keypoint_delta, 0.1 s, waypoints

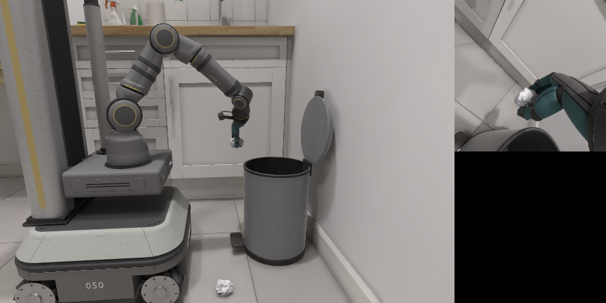R 33 229 1063, 0 100 0, -7 0 100, 26, tips 12 19 105, 18 59 106, 3 56 106. Camera 638, 0 24 97, 100 1 0

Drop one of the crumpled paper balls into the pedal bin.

R600508438498500516500500485t500508498i500496499m500497499
